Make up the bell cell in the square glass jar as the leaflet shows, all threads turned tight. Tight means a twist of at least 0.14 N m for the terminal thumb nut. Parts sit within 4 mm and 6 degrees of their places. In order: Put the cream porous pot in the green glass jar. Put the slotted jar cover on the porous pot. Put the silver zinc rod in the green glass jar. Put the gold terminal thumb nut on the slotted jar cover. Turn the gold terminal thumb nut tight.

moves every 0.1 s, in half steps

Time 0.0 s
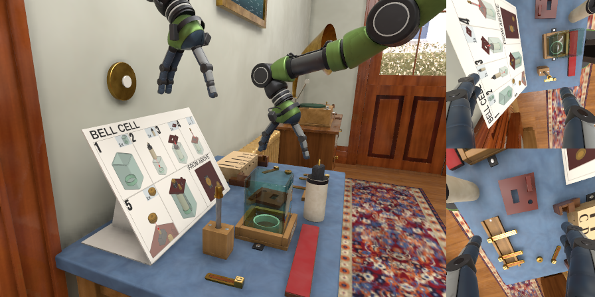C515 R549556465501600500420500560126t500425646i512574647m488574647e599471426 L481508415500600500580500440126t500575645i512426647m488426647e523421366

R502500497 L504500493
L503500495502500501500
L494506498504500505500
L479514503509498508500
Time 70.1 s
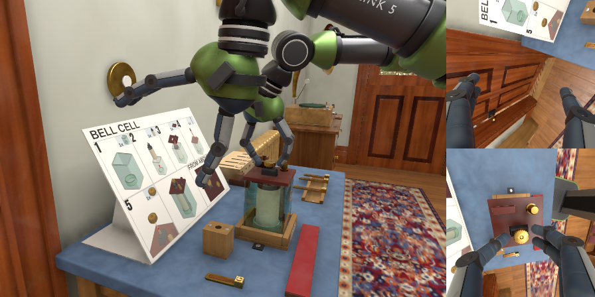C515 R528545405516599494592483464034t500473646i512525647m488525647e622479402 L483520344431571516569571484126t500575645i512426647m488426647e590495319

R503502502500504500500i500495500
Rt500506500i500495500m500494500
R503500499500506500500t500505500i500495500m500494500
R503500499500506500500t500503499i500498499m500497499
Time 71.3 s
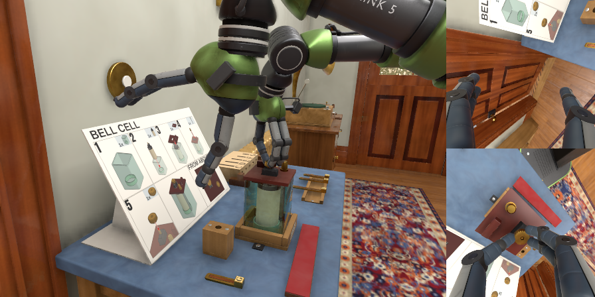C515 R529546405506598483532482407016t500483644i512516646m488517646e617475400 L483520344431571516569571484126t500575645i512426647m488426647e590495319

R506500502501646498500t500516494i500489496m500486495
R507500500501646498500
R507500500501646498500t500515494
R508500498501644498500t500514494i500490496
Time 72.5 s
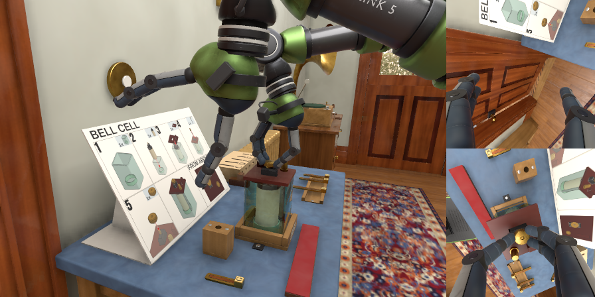C515 R529546404488598513427482566016t500483644i512516646m488517646e607465405 L483520344431571516569571484126t500575645i512426647m488426647e590495319

R498500499496648502500
R498500499496648502500
R498500499498646503500
R499500502498646503500
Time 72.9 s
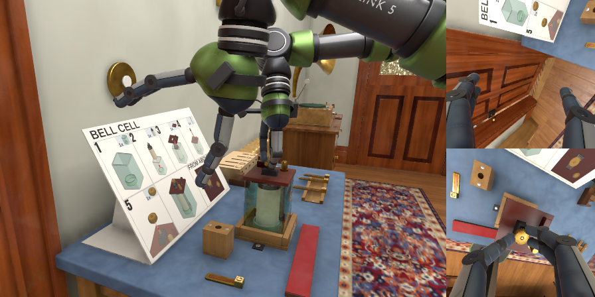C515 R529546404502598518505482598016t500483644i512515645m488517646e614472406 L483520344431571516569571484126t500575645i512426647m488426647e590495319

R498500503498646503500
R498500503499644504500
R498500503501632503500
R499500502501612503500
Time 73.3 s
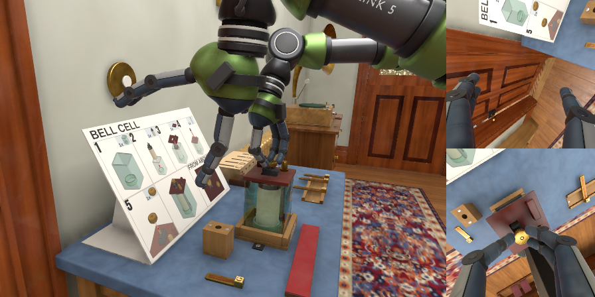C515 R528546405515598511578481560016t500483644i512515645m488517646e620477405 L483520344431571516569571484126t500575645i512426647m488426647e590495319

R500500500499572504500
R500500500499536504500
hold
Rt500511496i500492497m500489496
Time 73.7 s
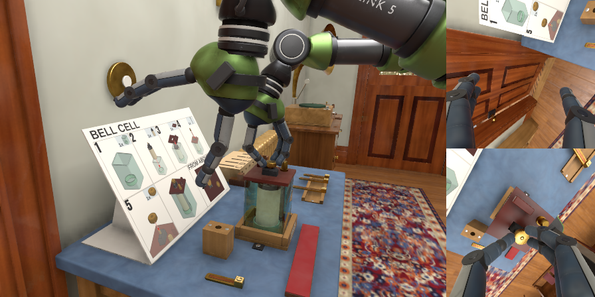C515 R528546405517598505593483532016t500483644i512515645m488517646e622479404 L483520345431571516569571484126t500575645i512426647m488426647e590495319

Rt500509497i500494498m500491497
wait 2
Rt500505499i500497499m500495499
R503500499500498500500t500501500i500499500m500499500
R503500499500496500500t500499500i500501500m500501500
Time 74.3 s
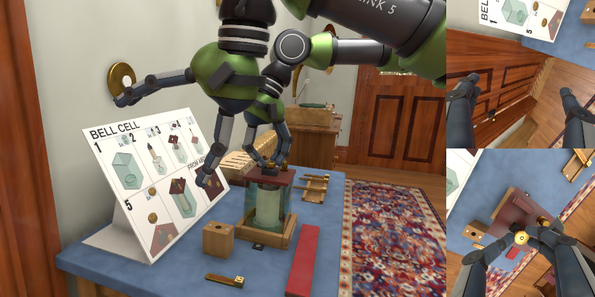C515 R528546405516599505593483532017t500482645i512516646m488518647e622479404 L483520345431571516569571484126t500575645i512426647m488426647e590495319

R503500499500488500500t500498500i500503500m500503500
R503500499502460501500t500497500i500504500m500504500
R506500499502426501500t500494500i500507500m500507500
R507500497500392500500t500492500i500507501
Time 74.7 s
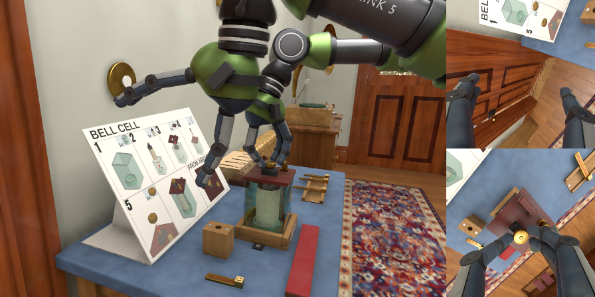C515 R528546405515598509584483551025t500478645i512520646m488522647e621478405 L483520344431571516569571484126t500575645i512426647m488426647e590495319

R507500497500370500500t500495500
R505500496500360500500
R505502496497354501500i500502500
R506500499497354501500
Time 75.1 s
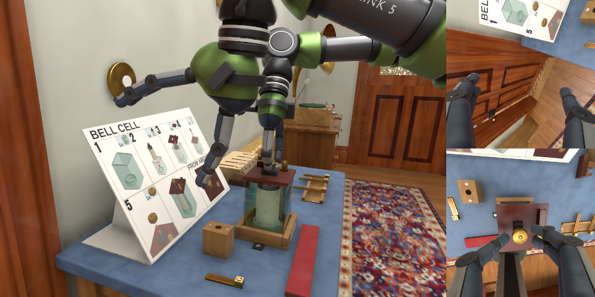C515 R529546404504598518520482596035t500473645i512525647m488526647e616474406 L483520345431571516569571484126t500575645i512426647m488426647e590495319

R507500500498354499500
R506500502500354500500
R507500500498352499500
R508498503498352499500
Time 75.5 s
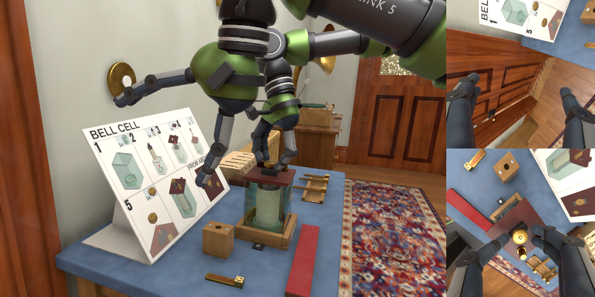C515 R529546405488598514437482576035t500473645i512526646m488526647e608467406 L483520344431571516569571484126t500575645i512426647m488426647e590495319

R508498503501352498500
R505500503501354498500
R505500503501354498500
R505500503501354498500
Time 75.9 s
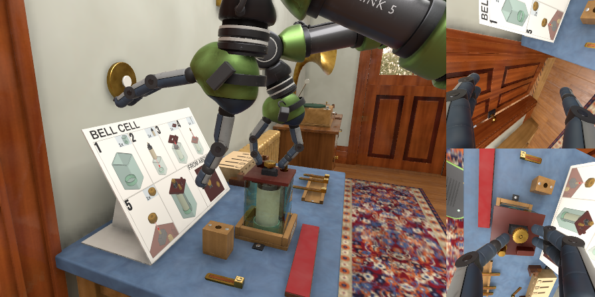C515 R529546405482598500402482499035t500473645i512526646m488526647e604462403 L483520344431571516569571484126t500575645i512426647m488426647e590495319

R503500502500352500500
R502500504502352501500
R502500504502352501500
R501500503502352501500
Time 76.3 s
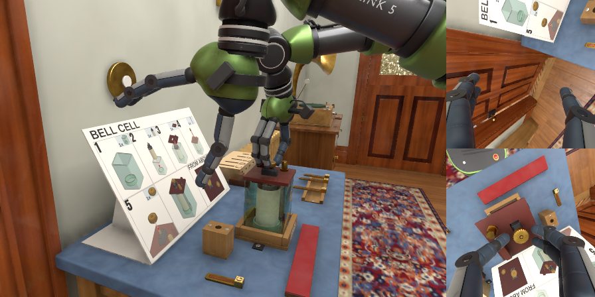C515 R529546405489598485440482422035t500473645i512526646m488526647e609467401 L483520344431571516569571484126t500575645i512426647m488426647e590495319

R499500502502352501500
R499502502502354501500
R499502502503354502500
R500502500503354502500
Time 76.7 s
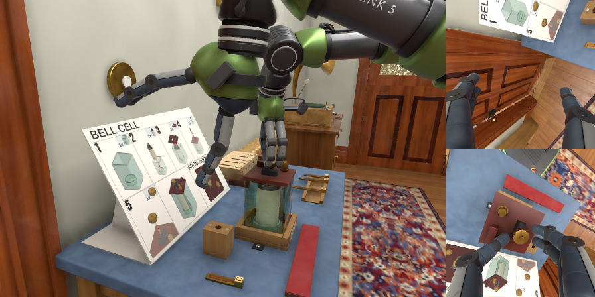C515 R528546405505598482523482404035t500473645i512526646m488526647e615474400 L483520344431571516569571484126t500575645i512426647m488426647e590495319

R500500500501356503500
R500500500501368503500
R497500501501388503500
R500500500501428503500
